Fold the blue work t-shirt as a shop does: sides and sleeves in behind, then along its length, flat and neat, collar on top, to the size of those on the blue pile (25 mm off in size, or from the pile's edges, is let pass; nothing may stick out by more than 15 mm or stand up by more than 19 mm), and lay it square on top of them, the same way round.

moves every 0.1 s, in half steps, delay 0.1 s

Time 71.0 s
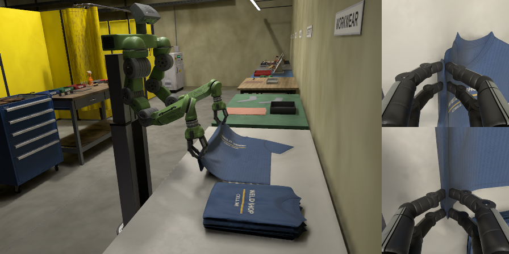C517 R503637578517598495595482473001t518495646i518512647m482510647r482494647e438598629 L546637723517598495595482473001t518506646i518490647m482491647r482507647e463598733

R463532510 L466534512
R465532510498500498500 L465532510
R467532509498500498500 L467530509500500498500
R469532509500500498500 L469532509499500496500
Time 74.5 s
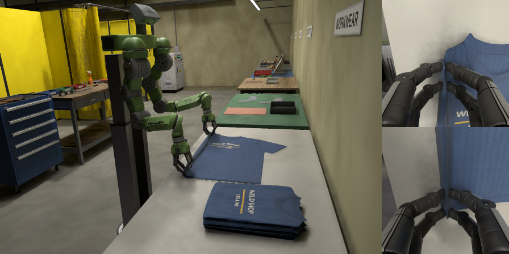C517 R484658583512599497595487473001t518495646i518512647m482510647r482494646e424604641 L527657728513599496595487473001t518506646i518490647m482491647r482507647e442604735

R490510502502502508500 L491510504502500508500
R492508502503500505500 L493508504502500508500
R494506501501500504500 L494506501
R496504501501500504500 L496504501501500504500
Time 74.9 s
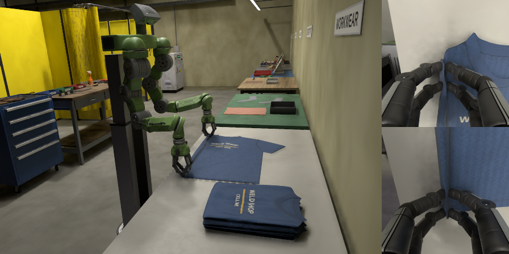C517 R483660584507600498596493472001t518495646i518512647m482510647r482494647e425604640 L525660729507600498596493472001t518506646i518490647m482491647r482507647e444604735

R497502503
hold
hold
hold
Rt500520488i500467480m500468480r500530480 Lt500479488i500532481m500531481r500468480
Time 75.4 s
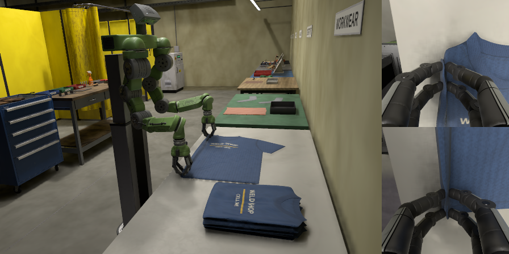C517 R482661584505600499596495472001t518495646i518512647m482510647r482494647e426604640 L524661729505600498596495472001t518506646i518490647m482491647r482507647e445604735

Rt500503495i500485491m500486491r500511491 Lt500496496i500514492m500513492r500487492
Rt500482500i500510498m500511499r500485499 Lt500517500i500489499m500487499r500514499
Rt500478501i500522500m500523500r500474500 Lt500523501i500477500m500476500r500525500
Rt500472501i500527501m500527501r500472501 Lt500527501i500473501m500473501r500529501
Rt500484501i500518502m500519501r500480501 Lt500516500i500482501m500482501r500519501
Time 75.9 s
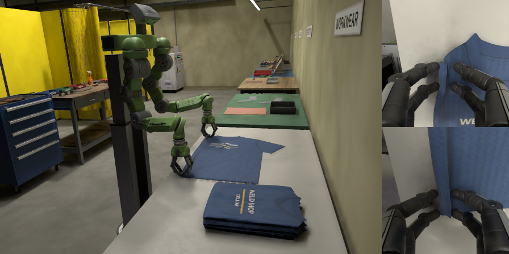C517 R482661584505600499596495472029t518477646i518522646m482522646r482478646e426604640 L524661729505600498596495472030t518524647i518478646m482478646r482522646e445604735

Rt500493500i500507500m500507500r500493500 Lt500506500i500494500m500494500r500507500
Ri500501500m500500501
Rt500501500i500499500m500498500r500502500 Lt500498500r500499500
Lt500499500
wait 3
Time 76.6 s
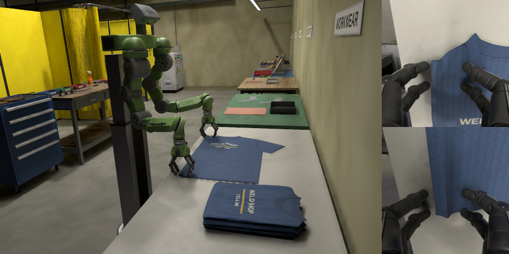C517 R482661584505600499596495472051t518467647i518533647m482533646r482467646e426604640 L524661729505600498596495472050t518533647i518467646m482467647r482533647e445604735

hold
R498498500 L498498500
R500496500 L500496500
R500492500 L500490500
R502486500 L502486502
R502482500 L502482502
R502478500 L502478500
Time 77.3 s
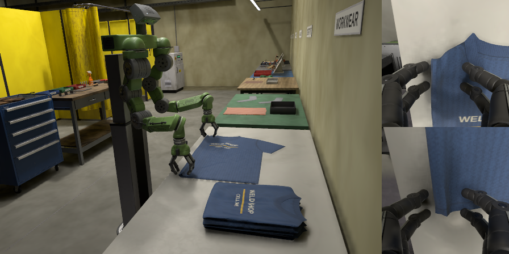C517 R482659584505600499596495472051t518467647i518533647m482533646r482467646e426603640 L525659729505600498596495472050t518533647i518467646m482467647r482533647e445604735

R502476500 L502476500
R504476499 L502476500
R504478499 L504478499
R502478500 L504480499
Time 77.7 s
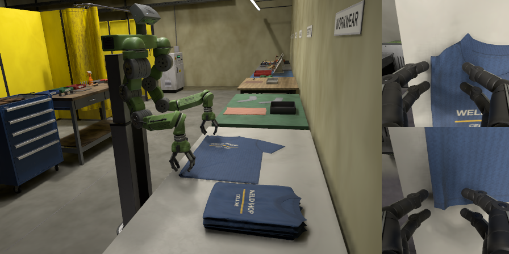C517 R483655584505600499596495472051t518467647i518533647m482533646r482467646e427602639 L526654729505600498596495472050t518533647i518467646m482467647r482533647e446603735

R500484500 L502484500
R500488502 L500488500
R500494500
R500496500 L498496500
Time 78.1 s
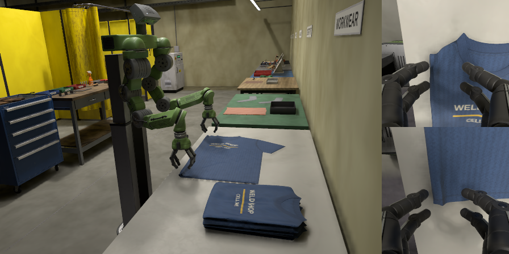C517 R484651583505600499596495472051t518467647i518533647m482533646r482467646e427601638 L526651728505600498596495472050t518533647i518467646m482467647r482533647e448602735

hold
hold
hold
R498496500 L500496502
R498484500e498482500 L500484502e500484500
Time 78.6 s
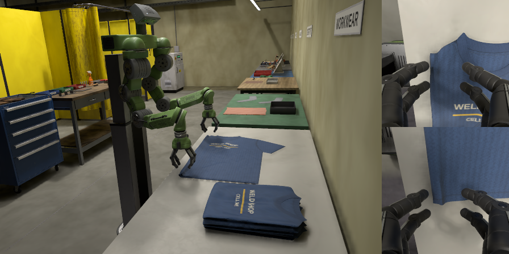C517 R484651583505600499596495472051t518467647i518533647m482533646r482467646e428601638 L526650728505600498596495472050t518533647i518467646m482467647r482533647e448602735

R498466500e498464500 L498466500e498466500
R498454500e500454500 L498456500e498456500
R498458500e500458500 L498458500e498458500
R498468500e500468500 L498468500e498468500
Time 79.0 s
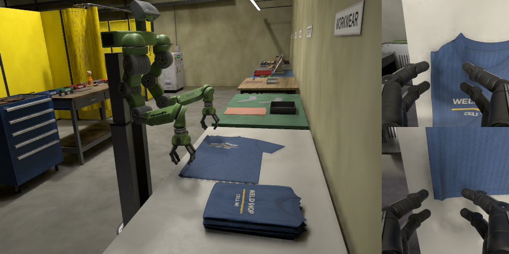C517 R484645583505600499596495472051t518467647i518533647m482533646r482467646e427595638 L526644728505600498596495472050t518533647i518467646m482467647r482533647e448596735

hold
hold
hold
hold
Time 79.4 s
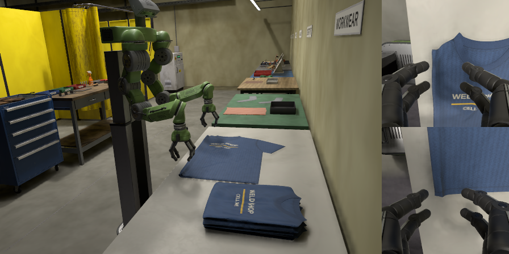C517 R484641583505600499596495472051t518467647i518533647m482533646r482467646e427591638 L526641728505600498596495472050t518533647i518467646m482467647r482533647e448592735

R500498502
R502498502 L502498500
R504498499 L504498499
R510500498 L510500498
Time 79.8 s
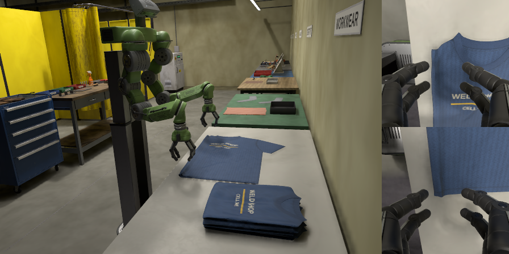C517 R484641583505600499596495472051t518467647i518533647m482533646r482467646e428591638 L527640728505600498596495472050t518533647i518467646m482467647r482533647e448592735

R516500497 L516500497
R521500495500500502500 L521500495
R527500494 L527500494500500502500
R533500493 L533500491
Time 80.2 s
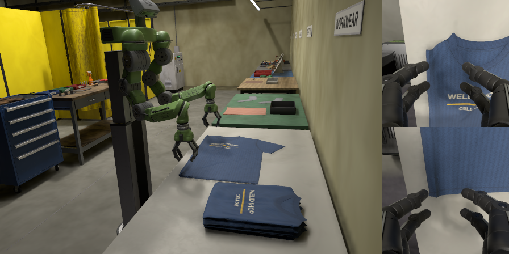C517 R488641582504600499596496472051t518467647i518533647m482533646r482467646e430591636 L530641727504600499596495472050t518533647i518467646m482467647r482533647e451592734

R537500492500500502500 L537500490500500502500
R541500489 L541502489
R545502488500500502500 L545502488500500502500
R548504487 L548502487
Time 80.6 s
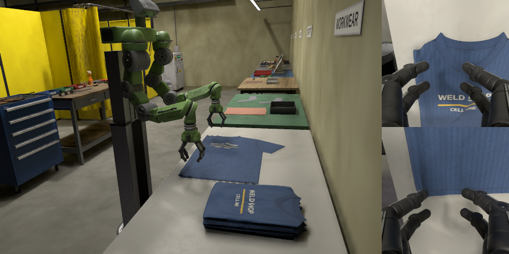C517 R497641580502600499596498472051t518467647i518533647m482533646r482467646e436591631 L539641725503600499596497472050t518533647i518467646m482467647r482533647e460592734

R552504486 L550504487500500502500
R554504486500498502500 L554506486
R557506488 L556508484
R559508487500500500500 L556508484500500500500
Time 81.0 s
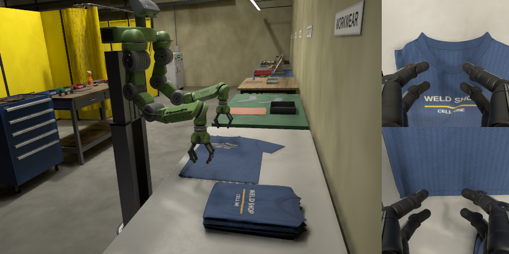C517 R508643577500600500596500473051t518467647i518533647m482533646r482467646e446590624 L550643722501600500596499472050t518533647i518467646m482467647r482533647e473591732

R558508485 L556508486
R558508485 L558508485
R558508485 L560510485
R560512485 L560512485
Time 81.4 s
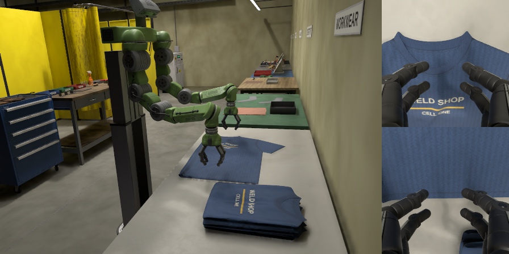C517 R521645574500600500596500472051t518467647i518533647m482533646r482467646e456587618 L563645718500600500596500472050t518533647i518467646m482467647r482533647e485589730

R562514484 L560514483
R560518483 L560518483
R554520484 L556520486
R546522488 L546522488
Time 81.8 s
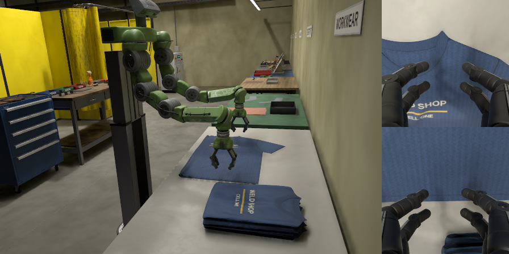C517 R534649570500600500596500472051t518467647i518533647m482533646r482467646e468583612 L576649715500600500596500472050t518533647i518467646m482467647r482533647e498585727

R539522491 L539522489
R529522494 L529524492
R520524496 L521524495
R513526495 L512526497
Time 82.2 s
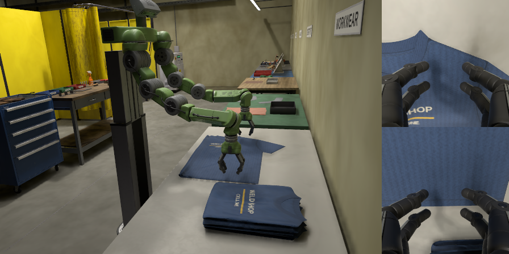C517 R543654568500600500596500472051t518467647i518533647m482533646r482467646e477578608 L584654712500600500596500472050t518533647i518467646m482467647r482533647e508581725

R510526498 L508526498
R506522499 L506524499
R502520500500500500500 L504520499
R500514500 L502514502
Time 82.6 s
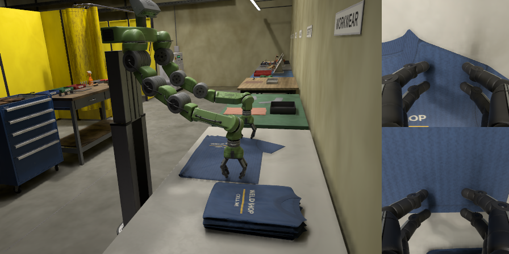C517 R545660567500600500596500472051t518467647i518533647m482533646r482467646e481575606 L587660712500600500596500472050t518533647i518467646m482467647r482533647e512580725

R498506500 L498508502
hold
R497498503 L496498501
hold
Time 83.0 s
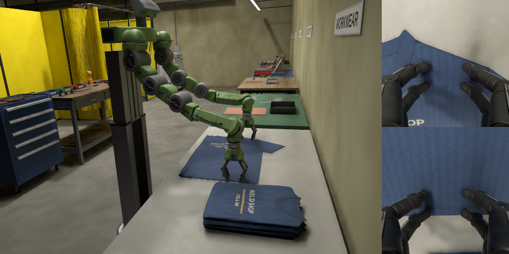C517 R545662567500600500596500472051t518467647i518533647m482533646r482467646e482574605 L587662712501600500596499472050t518533647i518467646m482467647r482533647e512579724

L498498500
hold
hold
hold
R495496503
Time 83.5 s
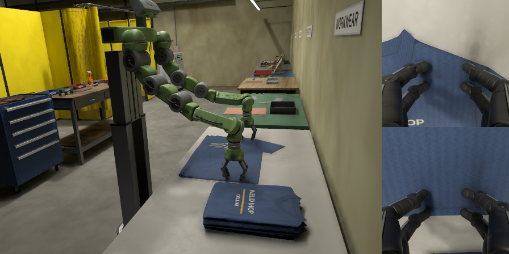C517 R545662567500600500596500472051t518467647i518533647m482533646r482467646e482574605 L587662712501600500596499472050t518533647i518467646m482467647r482533647e513579724

hold
hold
hold
hold
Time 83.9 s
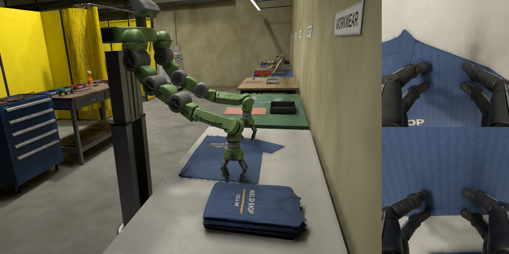C517 R545662567500600500596500472051t518467647i518533647m482533646r482467646e482574605 L587662712501600500596499472050t518533647i518467646m482467647r482533647e513579724

R498498500 L498500500
R496500501 L496504501
R496502501 L496506501
R497502503 L497506503
hold
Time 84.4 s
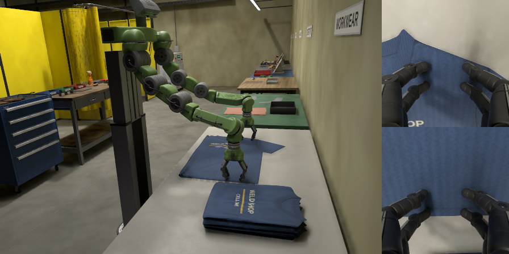C517 R545662567500600500596500472051t518467647i518533647m482533646r482467646e482574605 L587662712501600500596499472050t518533647i518467646m482467646r482533647e513579724

R497500503
R498502502 L496506501
Rm500501500 Li500500501
R497502503m500501501r500500501
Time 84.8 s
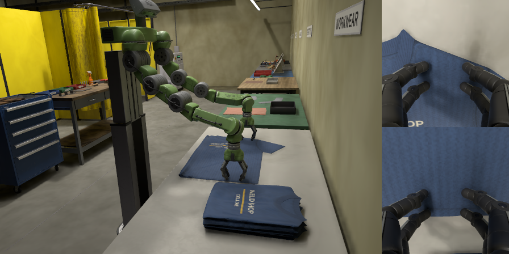C517 R545662567500600500596500472050t518467647i518533647m482532646r482467646e483574605 L587662712501600500596499472050t518533647i518467646m482466646r482533647e513579724

Lm500501501
hold
R497504503
hold
hold
Rm500502500 Lm500501500
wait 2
R495504503t500505500i500495500m500496500r500505500 Lt500495500i500505500m500505500r500495500
R493502504 L493506504
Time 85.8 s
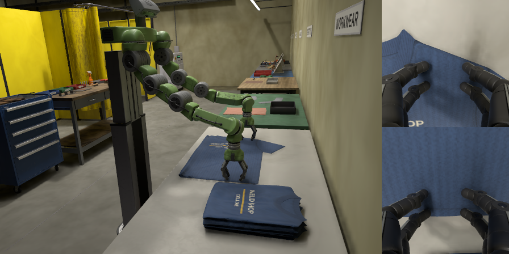C517 R545662567500600500596500472050t518467647i518533646m482533646r482467647e483573605 L587662712500600500596499472050t518533647i518467647m482467647r482533647e514578724

R491504504t500505500m500495500r500505500 L491506504t500495500i500505500m500505500r500495500
R489504505t500505500i500495500m500495500r500505500 L489506505t500495500i500505500m500505500r500495500
R489502505t500505500i500495500m500495500r500505500 L489506505t500495500i500505500m500505500r500495500
R489504505t500505500i500495500m500495500r500505500 L489506505t500495500i500505500m500505500r500495500
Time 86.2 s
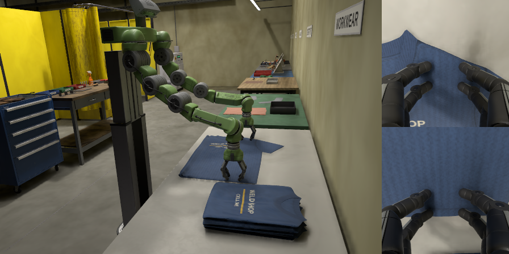C517 R544662567500600500596500472040t518472647i518528647m482529646r482472647e482575606 L586662712501600500596499472039t518527647i518472647m482472646r482529647e512580724

R489504505t500505500i500495500m500495500r500505500 L489506505t500495500i500505500m500505500r500495500
R489504505t500505500i500495500m500496500r500505500 L489506505t500495500i500504500m500505500r500495500
R489504505t500505500i500495500m500496500r500505500 L488506503t500495500i500504500m500504500r500495500
R489504505t500505500i500495500m500496500r500504500 L488506503t500495500i500504500m500504500r500495500
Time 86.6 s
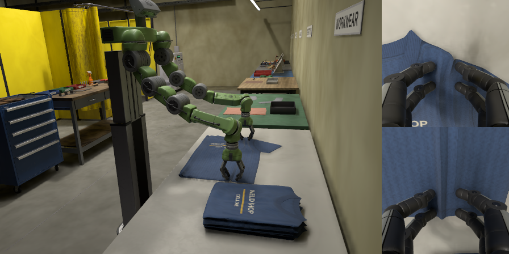C517 R543662568500600500596500473029t518478647i518523646m482523646r482478646e480577607 L585662712501600500596499472027t518521647i518477646m482477646r482523646e510581725

R489504505t500505500i500495500m500496500r500504500 L489506505t500495500i500504500m500504500r500495500
R489504505t500505500i500495500m500496500r500504500 L489506505t500495500i500503501m500504501r500495500
R489504505t500505500i500495500m500496500r500504500 L489506505t500495500i500503501m500503501r500496500
R489504505t500505500i500495500m500496500r500504500 L488506503t500495500i500503501m500504501r500496500
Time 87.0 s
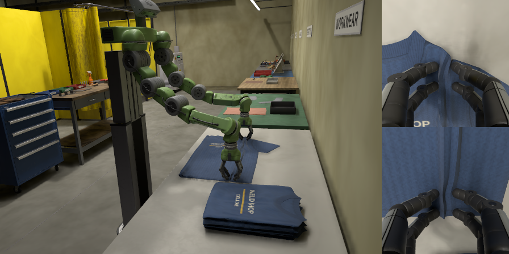C517 R541662568501600500596500473018t518484647i518518646m482519646r482483646e478579607 L584663713501600499596499472017t518515647i518482646m482482646r482518646e508583725

R489504505t500505500i500495500m500496501r500504501 L489508505t500495500i500504500m500504500r500496500
R488504503t500505500i500495500m500496501r500504501 L489508505t500495500i500504500m500504500r500496500
R488506503t500505500i500495500m500496500r500504500 L487508505t500494499i500504500m500504500r500496500
R489506505t500505500i500495500m500494500r500505500 L486508503t500494499i500504500m500504500r500496500
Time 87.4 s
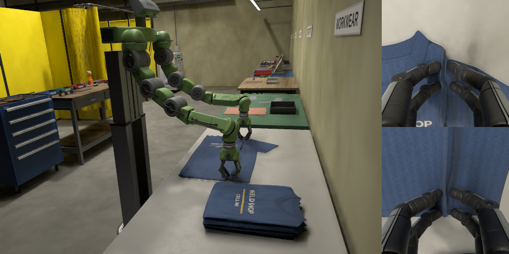C517 R540662569501600500596499473009t518489647i518514647m482515647r482487647e476580608 L582662713501600499596499472007t518510647i518487646m482487646r482514646e507584726

R489506505t500506500i500494500m500494500r500505500 L488508503t500498499i500504500m500504500r500496500
Rt500506500i500494500r500505500 L490508502i500505500m500504500r500495500
Rt500507499i500498499m500494499r500506499 Lt500499499m500505500r500495500
Rt500503499m500493499r500507499 Li500506500m500505500r500494500
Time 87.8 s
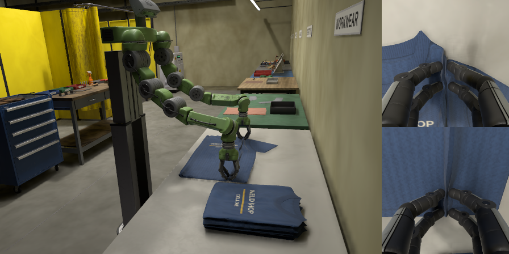C517 R539662569501600500596499472003t518493648i518512648m482512648r482491647e475581609 L581662713501600500596498472005t518510647i518488647m482490647r482512647e505585726

Rm500495499r500507499 L494510501i500501500m500505500r500494500
R495506503m500497499r500507499 Lt500498499m500506499r500498499
Rt500509496i500490496m500489495r500510495 Lt500497499i500504499m500503499r500496499
R497506503t500518491i500476489m500475488r500522487 L494510501t500488495i500517493m500516492r500483492
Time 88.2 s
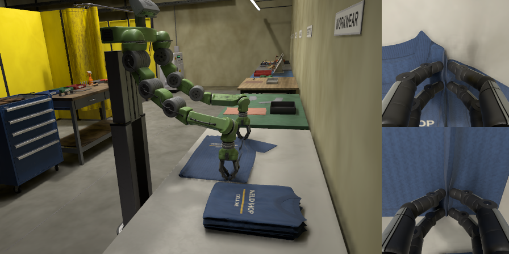C517 R539662569501600500596499472004t518494648i518514647m482512648r482493648e475581609 L581662713501600499596498472006t518511647i518489647m482492648r482511648e506584726

Rt500526485i500465480m500464478r500533477 Lt500479489i500529484m500528483r500471484
Rt500527483i500463477m500462476r500535475 Lt500473484i500536476m500535476r500463476
Rr500534476 Lt500474485i500536477
Lr500464477
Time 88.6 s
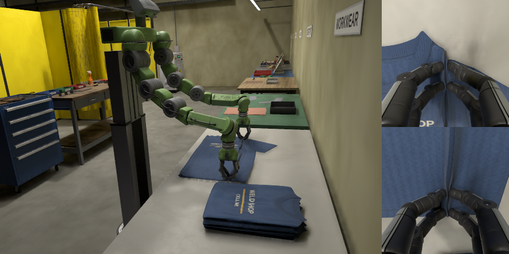C517 R539662569500600500596499472001t518496647i518513647m482512647r482494647e475581609 L581662713501600499596499472002t518510647i518491646m482493646r482510647e506584726

Ri500463478
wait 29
Re504496499 Le502510500
hold
R496502501 L493506504
R494500501 L493504504
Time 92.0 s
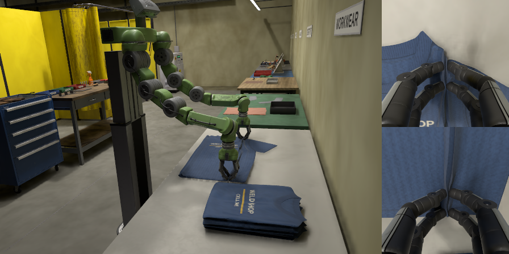C517 R539662569501600500596499472001t518496647i518513647m482512647r482494647e475581609 L581662713501600499596499473002t518510647i518491646m482493646r482510647e505586726

R492498502 L493500504
R493494504 L491496504
R491488504 L489490505502500502500
R488482503 L489484505
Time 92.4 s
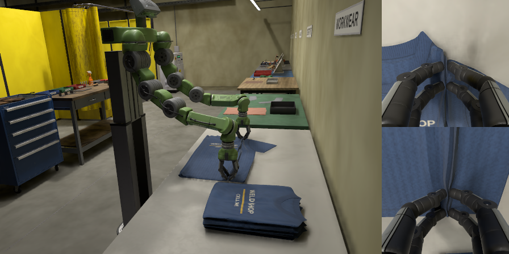C517 R538662569500600500596500472001t518496647i518513647m482512647r482494647e474582609 L580662714501600499596499472002t518510647i518491647m482493646r482510647e504587726

R486480503 L489480505500502502500
R486478503 L485478505
R484476503 L485474505e492508502
R482474504 L483474506e490508502
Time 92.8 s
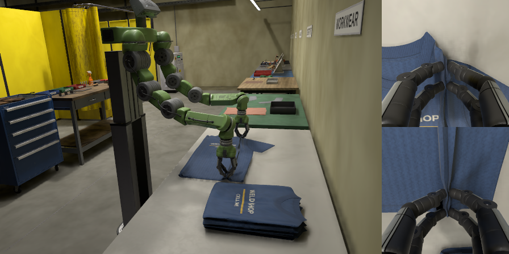C517 R536658570500600500596500472001t518496647i518513647m482512647r482494647e471583611 L578658715500600500596500472002t518510647i518491647m482493646r482510647e502587727

R483474506 L483474506e488506503
R481472506 L479472507e486506503
R477470507e481510508 L477472507
R475468508500500498500 L475470508500500498500
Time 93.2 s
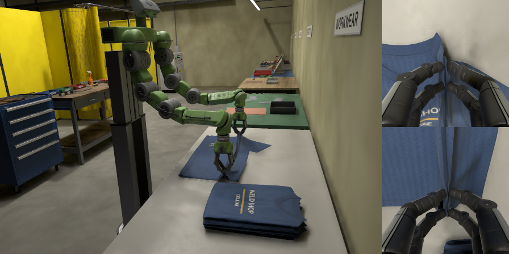C517 R533653570500600500596500472001t518496647i518513647m482512647r482494647e467584613 L575653715500600500596500472002t518510647i518491647m482493646r482510647e498589727

R473470508499500496500 L473468508499500496500
R471468506499500496500 L471468508499500496500
R469468509499500494500 L469468509499500494500
R467468509499500494500 L469468509499500494500
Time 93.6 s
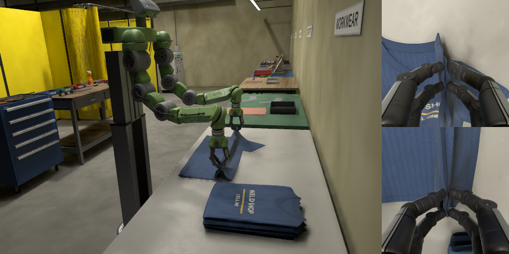C517 R527646572503600499596497472001t518496647i518513647m482512647r482494647e461587616 L569646717502600500596498472002t518510647i518491646m482493646r482510647e492592729

R466466512499500494500 L468466511498500492500
R467466509498500492500 L466466512496500493500
R465466510496500493500 L466466512496500493500
R465464510496500493500 L466466512499500494500
